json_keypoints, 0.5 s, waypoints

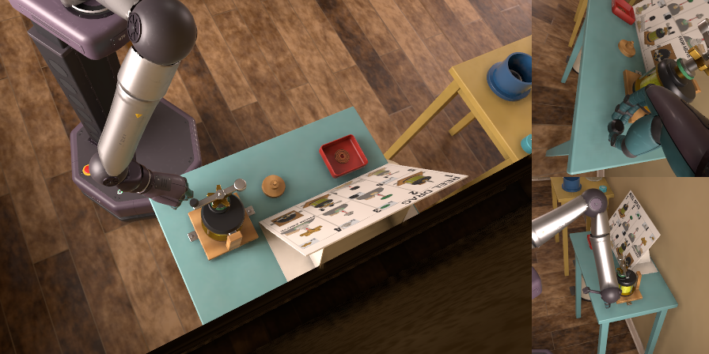R 405 -201 840, 0 0 -100, 83 56 0, 18, tips 15 30 124, 24 62 126, 7 63 125, -10 41 57, -21 41 52. Base. Camera 686 -430 1891, -10 36 -93, 83 55 12
{"arm": {"points": [405.3, -201.0, 959.9, 389.8, -211.9, 839.9, 421.0, -191.0, 839.8], "thumb": [15.0, 30.2, 124.0], "index": [23.6, 62.3, 125.7], "middle": [6.6, 63.3, 125.0], "ring": [-10.1, 41.1, 56.8], "little": [-21.5, 40.7, 51.8]}, "base": [0.0, 0.0, 0.000]}

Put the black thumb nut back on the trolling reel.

{"arm": {"points": [415.7, -198.4, 1061.5, 414.2, -210.2, 941.6, 417.7, -187.5, 941.5], "thumb": [16.8, 48.7, 118.3], "index": [22.5, 52.7, 123.0], "middle": [6.2, 54.6, 121.8], "ring": [-10.1, 43.2, 55.8], "little": [-21.1, 40.9, 51.5]}, "base": [0.2, 0.1, 0.000]}
